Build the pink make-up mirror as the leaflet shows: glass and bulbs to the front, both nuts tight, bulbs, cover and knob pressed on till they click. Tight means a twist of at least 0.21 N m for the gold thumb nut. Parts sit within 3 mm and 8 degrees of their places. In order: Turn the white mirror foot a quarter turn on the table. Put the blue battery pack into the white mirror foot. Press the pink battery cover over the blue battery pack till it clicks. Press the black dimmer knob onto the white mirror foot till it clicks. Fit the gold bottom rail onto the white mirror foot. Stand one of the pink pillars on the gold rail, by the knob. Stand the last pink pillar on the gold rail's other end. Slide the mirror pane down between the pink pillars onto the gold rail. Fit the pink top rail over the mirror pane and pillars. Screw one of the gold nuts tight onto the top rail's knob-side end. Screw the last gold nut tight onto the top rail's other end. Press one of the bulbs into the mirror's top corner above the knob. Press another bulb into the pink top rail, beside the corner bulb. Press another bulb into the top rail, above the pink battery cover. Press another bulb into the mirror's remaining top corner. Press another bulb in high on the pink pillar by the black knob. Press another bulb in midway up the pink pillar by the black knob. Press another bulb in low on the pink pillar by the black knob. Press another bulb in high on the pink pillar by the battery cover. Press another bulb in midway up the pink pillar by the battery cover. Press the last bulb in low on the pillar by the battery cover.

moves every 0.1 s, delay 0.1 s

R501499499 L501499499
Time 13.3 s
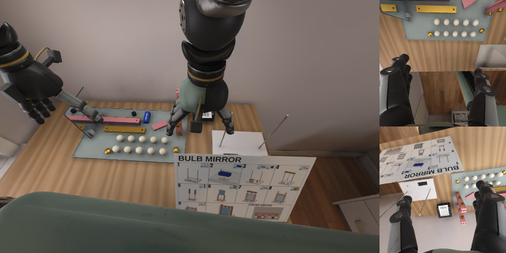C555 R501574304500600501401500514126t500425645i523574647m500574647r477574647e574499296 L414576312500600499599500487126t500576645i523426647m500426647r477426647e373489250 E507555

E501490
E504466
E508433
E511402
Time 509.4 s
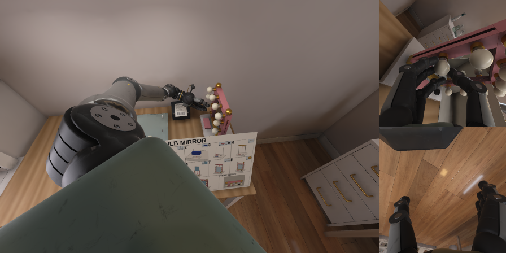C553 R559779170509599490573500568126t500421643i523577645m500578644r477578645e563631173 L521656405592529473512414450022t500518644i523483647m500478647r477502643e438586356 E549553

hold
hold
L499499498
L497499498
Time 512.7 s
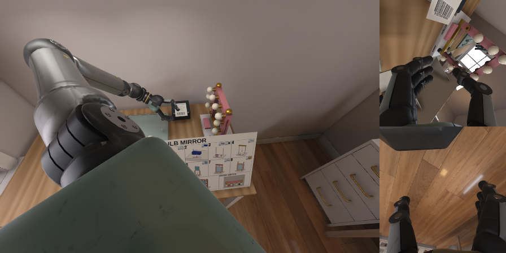C553 R559779170509599490573500568126t500421643i523577645m500578644r477578645e563631173 L472651385582554480555436553040t500530645i523472647m500472647r477473647e401549345 E549553

L466511477478475515500
L466514477479474514500
L465517478481472514500
L465519480482471513500
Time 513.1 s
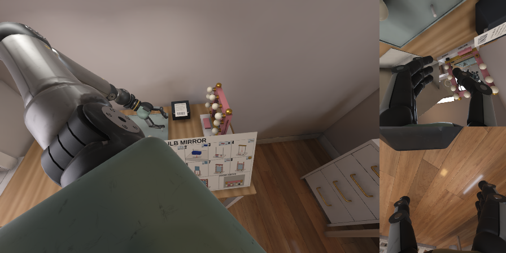C553 R560779170509599490573500568126t500421643i523577645m500578644r477578645e563631173 L457656375573567489539472588040t500530645i523472647m500472647r477473647e397539340 E549553

L467521483485471511500
L471520486488474509500
L478516489491480506500e495503495
L486510493495487504500
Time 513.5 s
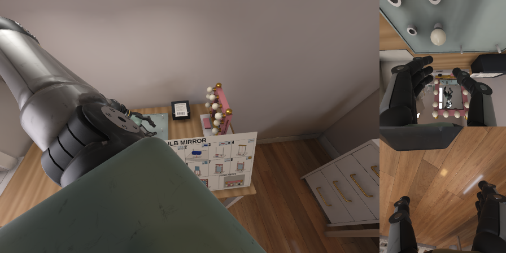C553 R560779171509599490573500568126t500421643i523577645m500578644r477578645e563632173 L442666369562578501500499600040t500530645i523472647m500472647r477473647e395537337 E549553

L493505496498493502500
hold
hold
hold
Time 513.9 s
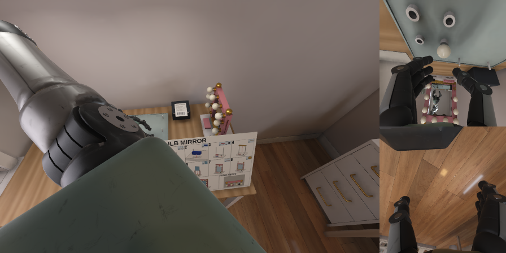C553 R560779170509599490573500568126t500421643i523577645m500578644r477578645e563632173 L438669367559581505487503599040t500530645i523472647m500472647r477473647e394537336 E549553

hold
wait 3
L500510499
L499522499499499501500
L500524499
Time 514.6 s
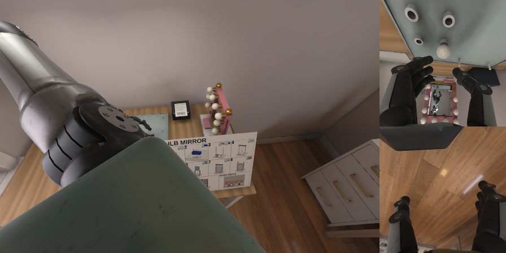C553 R560779171509599490573500568126t500421643i523577645m500578644r477578645e563632174 L438671367559581505488503599040t500530645i523472647m500472647r477473647e394539337 E549553

L500520499500499500500
L500511498
hold
hold
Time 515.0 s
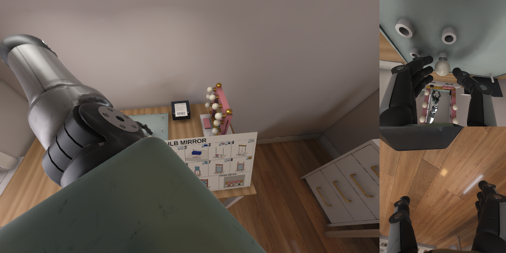C553 R560779170509599490573500568126t500421643i523577645m500578644r477578645e563631173 L438680367558581505486504599040t500530645i523472647m500472647r477473647e397546341 E549553

Lt500498500i500502500m500502500r500502500
Lt500495500i500505500m500505500r500505500
Li500505500m500505500r500505500
Lt500495500i500505500m500505500r500505500
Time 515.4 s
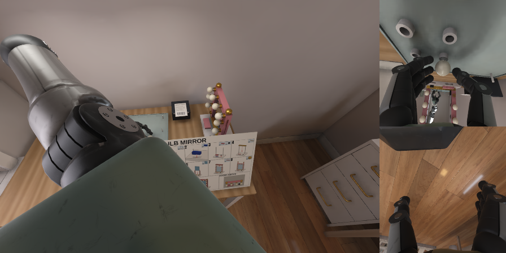C553 R560779170509599490573500568126t500421643i523577645m500578644r477578645e563632173 L438680367558581505486504599036t500528645i523474647m500474647r477475647e397546341 E549553

Lt500495500i500505500m500505500r500505500
Lt500495500i500505500m500505500r500505500
Lt500495500i500505500m500505500r500505500
Lt500501500i500505500m500500499r500506500
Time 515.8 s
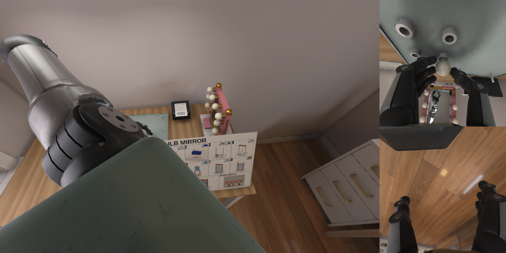C553 R560779170509599490573500568126t500421643i523577645m500578644r477578645e563632173 L438680367558581505486504599026t500523645i523480647m500479647r477481647e397546341 E549553

Lt500501500i500505500m500500499r500506500
Li500505500r500506500
Li500499500r500506500
Li500499500r500506500
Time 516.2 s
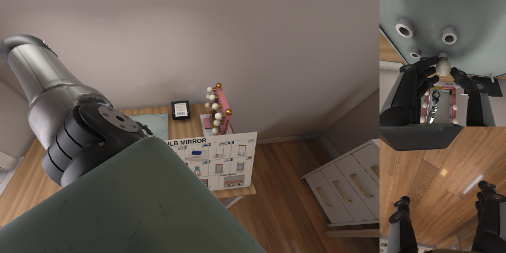C553 R560779170509599490573500568126t500421643i523577645m500578644r477578645e563632173 L438680367558581505486504599027t500524645i523485647m500479647r477487647e397546341 E549553

Lr500506499
Lt500496499i500503499m500501500r500502499
Lt500490497i500506498m500505499r500503498
Lt500485495i500509497m500508498r500505497
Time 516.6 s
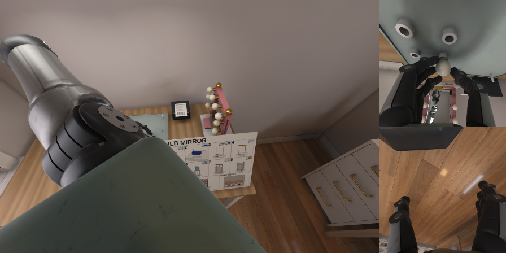C553 R560779170509599490573500568126t500421643i523577645m500578644r477578645e563632173 L438680367558581505486504599027t500523645i523484647m500479647r477494646e397546341 E549553

L500497499t500486495
L500487499t500487495i500509497m500509497r500504499
L499476499i500510497m500510497
L499473498
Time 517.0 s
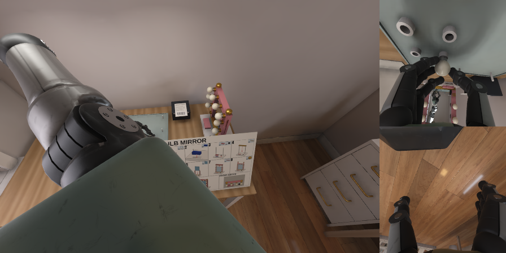C553 R560779170509599490573500568126t500421643i523577645m500578644r477578645e563632173 L438677367558581505486504599023t500520644i523485647m500479647r477498644e396544340 E549553

L500476498t500491497i500508497m500509497r500499500
L500485499
hold
Lt500490497
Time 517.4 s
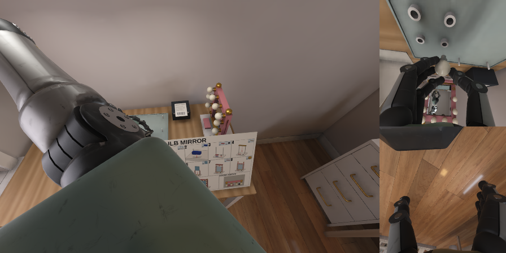C553 R560779171509599490573500568126t500421643i523577645m500578644r477578645e563632174 L437668367558581505486504599023t500520644i523485647m500479646r477498644e393536336 E549553

hold
L503499499500499500500
L513499499496494499500
L526500500491489497500
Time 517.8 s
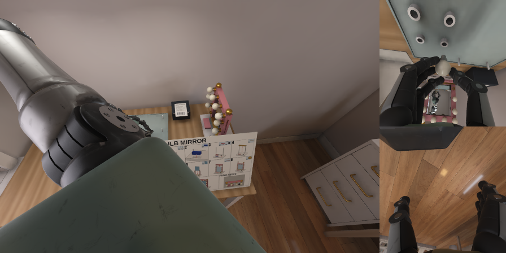C553 R560779170509599490573500568126t500421643i523577645m500578644r477578645e563632173 L438668367558581505486504599023t500520645i523485647m500480646r477498644e394536336 E549553

L540501503485482496500
L550501506480476494500
L554502509478472493500t500489496
L553501512477471493500t500487495i500509497m500509497r500501499
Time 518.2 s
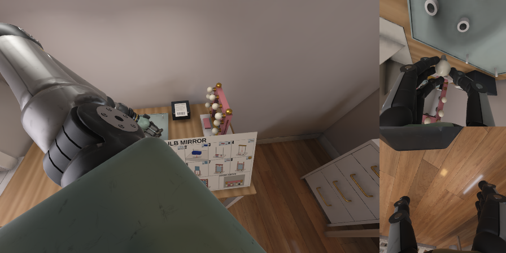C553 R559779170509599490573500568126t500421643i523577645m500578644r477578645e563632173 L457669369562578503458530586023t500521645i523485647m500480646r477498644e396543339 E549553

L550501515476471492500t500486495i500510497m500510497r500502499
L545501517477471491500t500485494m500511496r500502499
L540501518477471491500m500511497
L538501519477471491500i500511496
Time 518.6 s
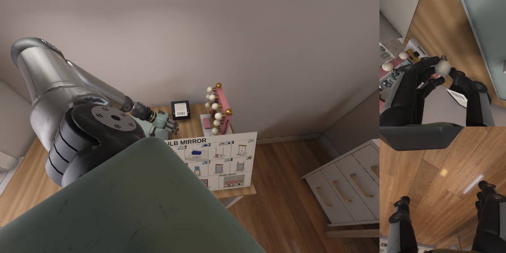C553 R559779170509599490573500568126t500421643i523577645m500578644r477578645e563632173 L476670375568573505435557550023t500520644i523485647m500480646r477499643e399550344 E549553

L535501520476471490500
L532501520476471489500
L529501521477472489500
L527502521477472489500
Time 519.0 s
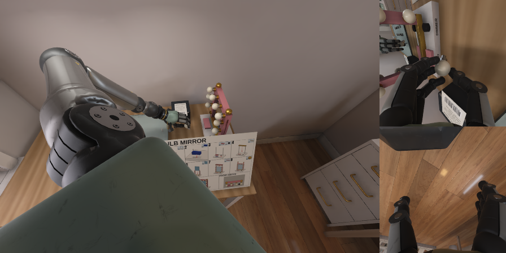C553 R559779170509599490573500568126t500421643i523577645m500578644r477578645e563632173 L492671384574566510434575496023t500520644i523485647m500479647r477500643e406558349 E549553

L524502521476472488500
L522501522476473488500
L520501523476472487500
L517502522477473487500e515514506
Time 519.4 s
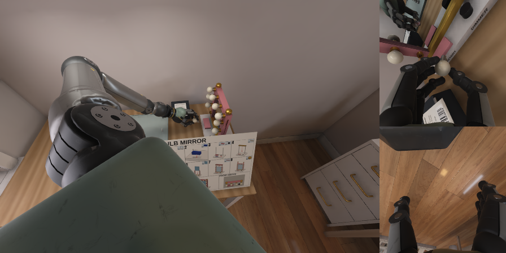C553 R559779170509599490573500568126t500421643i523577645m500578644r477578645e563631173 L503672394578559519459572445023t500520644i523485647m500479647r477500643e413566352 E549553

L515502520479475487500e516514506
L513501519481477488500
L508501513485482491500
L505500509490488493500
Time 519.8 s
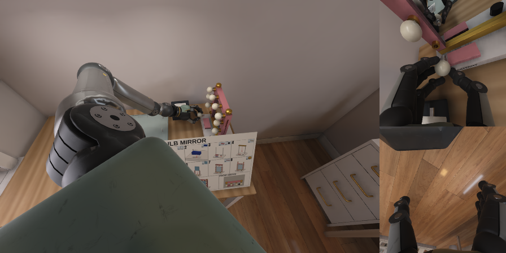C553 R559779170509599490573500568126t500421643i523577645m500578644r477578645e563631173 L510673404579554530497552415023t500520644i523485647m500479647r477500643e419572354 E549553

L502499504496494496500t500489496i500510496r500500501
L500499500499498499500t500491497i500509497m500510497r500498501
hold
Lm500509497
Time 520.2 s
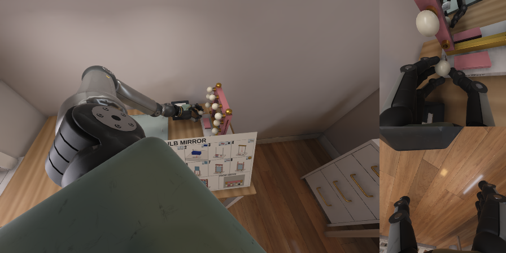C553 R559779170509599490573500568126t500421643i523577645m500578644r477578645e563632173 L512674406578552534510544411023t500520644i523485647m500479647r477499644e420574354 E549553

L502498499
L509499499
L516499498501500499500
L517499499
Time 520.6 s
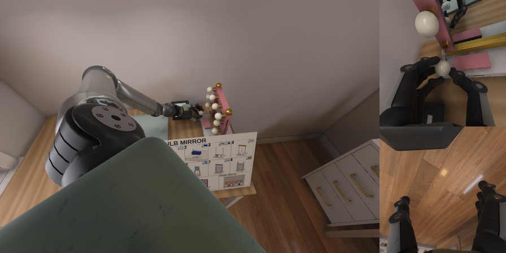C553 R559779170509599490573500568126t500421643i523577645m500578644r477578645e563632173 L513674406578552534510544411023t500520644i523485647m500480646r477498644e421574354 E549553

L513499500
L508498500
L505499499
L503499499
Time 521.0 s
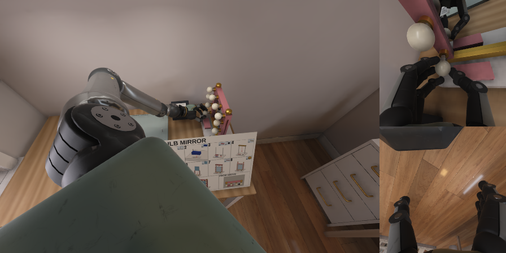C553 R559779170509599490573500568126t500421643i523577645m500578644r477578645e563631173 L519674406578551535511544411023t500520644i523485647m500480646r477498644e424576355 E549553

hold
hold
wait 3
L499499498
hold
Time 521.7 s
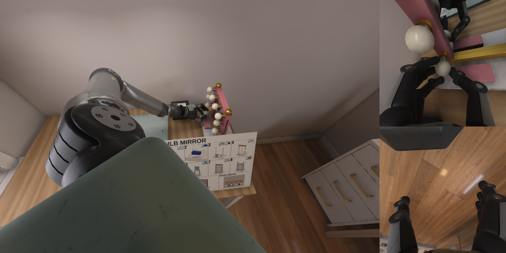C553 R559779170509599490573500568126t500421643i523577645m500578644r477578645e563632173 L520674407579551535510544411023t500520644i523485647m500480646r477498644e424577355 E549553

hold
hold
L502499499
L504499499
L505498499
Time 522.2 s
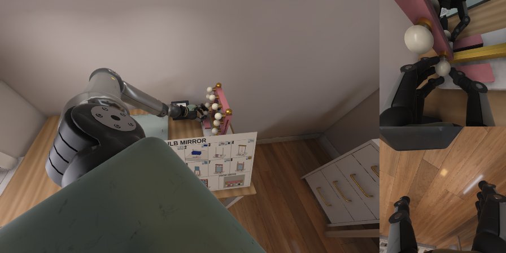C553 R559779170509599490573500568126t500421643i523577645m500578644r477578645e563632173 L520674406579551535511544411023t500520644i523485647m500480646r477498644e425577355 E549553

L504498499
hold
L502499499m500510497r500501500
Lt500488496i500510496m500511496
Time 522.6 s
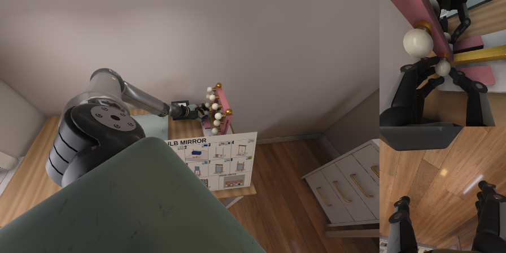C553 R559779170509599490573500568126t500421643i523577645m500578644r477578645e563632173 L521674407578551535511544411023t500520644i523485647m500480646r477498644e425577355 E549553

Lt500487496i500511496m500512496r500502499
Lt500486495r500502499
L499499498
L498499498
L498499498t500489496i500510496m500511496r500499500
L498499498t500492498i500509497m500509497r500498501
Lt500491497m500510497
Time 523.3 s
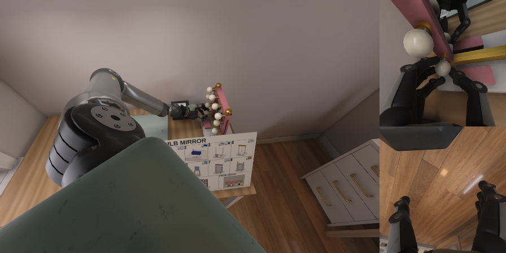C553 R559779170509599490573500568126t500421643i523577645m500578644r477578645e563632173 L521674406579551535511544411023t500520645i523485647m500480646r477499643e424577355 E549553

Lt500489496i500510496m500511496r500500501
Lt500491497i500508497m500509497r500501500
L499499498t500497499i500503499m500503499
L500499498t500501500i500499500m500499500r500500499
Lr500499500
Lt500501500r500498500
Lt500502500i500499500m500499500r500497500
Lt500504500i500497500m500497500r500496500
Lt500508500i500491499m500493500r500489501
Li500488499m500492500r500483503
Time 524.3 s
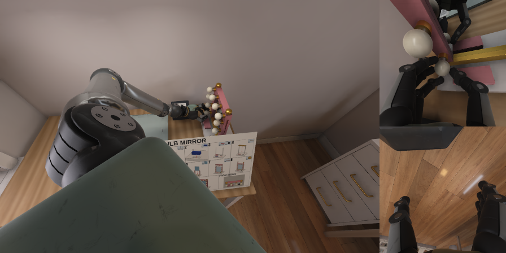C553 R559779170509599490573500568126t500421643i523577645m500578644r477578645e563632173 L521674406579551535510544411029t500523645i523482647m500476647r477497643e425577355 E549553

Lt500504500i500492499m500495500r500481503
Lt500501500i500497500m500499500r500486502
L497497499t500501500i500499500r500490501
L488494498t500504500i500496500m500497500r500491500
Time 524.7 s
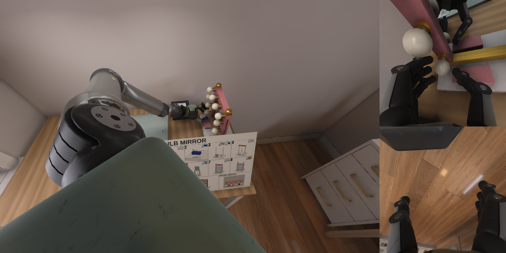C553 R559779170509599490573500568126t500421643i523577645m500578644r477578645e563632173 L521674406578551535510544411041t500529645i523472646m500470647r477478646e425577355 E549553

L476490496t500508500i500493500m500493500r500490500
L467484494t500510500i500490500m500490500r500489500
L461478492t500512500i500489500m500488500r500489500
L460473488t500512500i500489500m500488500r500488500
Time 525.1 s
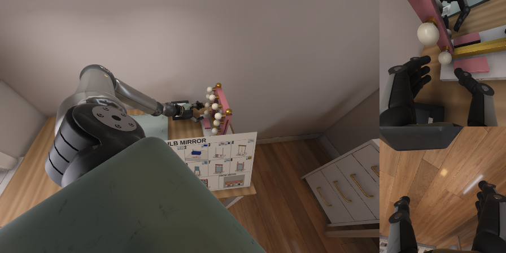C553 R559779170509599490573500568126t500421643i523577645m500578644r477578645e563631173 L509669405578551535511544411056t500536645i523464647m500462647r477465647e415568352 E549553

L460471486i500492500m500492500
L461470485m500497500
L461471485
L462471485m500501500
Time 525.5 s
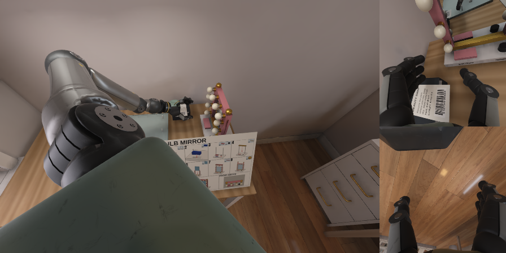C553 R559779170509599490573500568126t500421643i523577645m500578644r477578645e563632173 L494658401578551535511544411074t500546645i523455647m500454647r477455647e405557348 E549553

L464473486e480470481
L473479489e485479484
L482485492
L491493496
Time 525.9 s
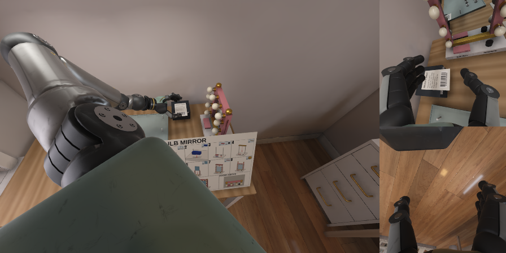C553 R560779171509599490573500568126t500421643i523577645m500578644r477578645e563631173 L479647396578551535511544411075t500547645i523455647m500454647r477455647e397544341 E549553

L497498498
hold
hold
hold
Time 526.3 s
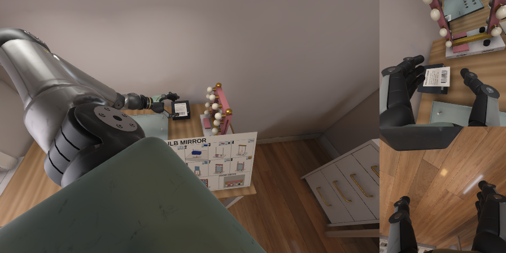C553 R559779170509599490573500568126t500421643i523577645m500578644r477578645e563631173 L476646395579551535511544411075t500547645i523455647m500454647r477455647e396543339 E549553

hold
hold
hold
hold
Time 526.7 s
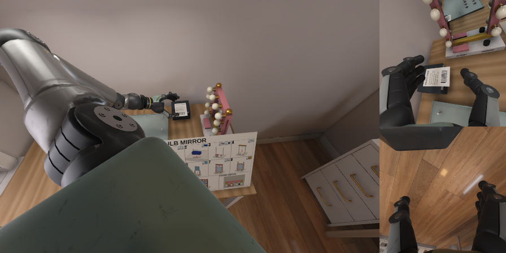C553 R560779170509599490573500568126t500421643i523577645m500578644r477578645e563631173 L476646395579551535511544411075t500547645i523455647m500454647r477455647e396543339 E549553

hold
hold
hold
hold
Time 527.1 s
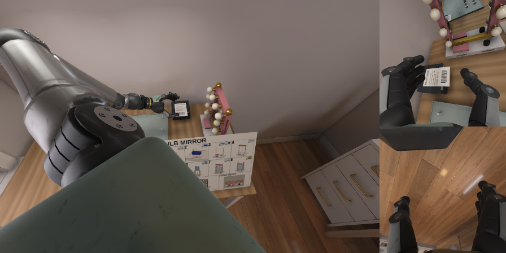C553 R559779170509599490573500568126t500421643i523577645m500578644r477578645e563631173 L476646395579551535511544411075t500547645i523455647m500454647r477455647e396543339 E549553

done
